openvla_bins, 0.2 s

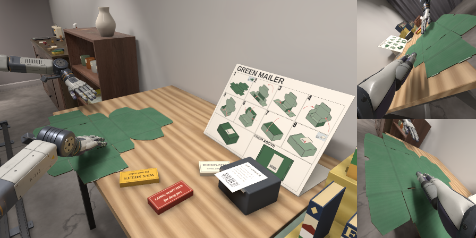R -324 147 835, -5 79 61, 15 -60 79, 30, tips 55 104 75, 27 144 97, 5 153 102, -17 145 97, -40 120 88. L -477 -75 1219, 30 90 31, -68 -2 73, 30, tips 56 -104 74, 27 -144 96, 4 -153 102, -17 -142 101, -39 -121 88. Base. Camera 1293, 0 -90 -44

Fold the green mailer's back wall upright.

123 133 135 145 110 112 78 128 128 128 128 128 128 128 128 128 128 128 128 128 128 128 138 130 137 120 152 115 79 128 128 128 128 128 128 128 128 128 128 128 128 128 128 128 128 128 128
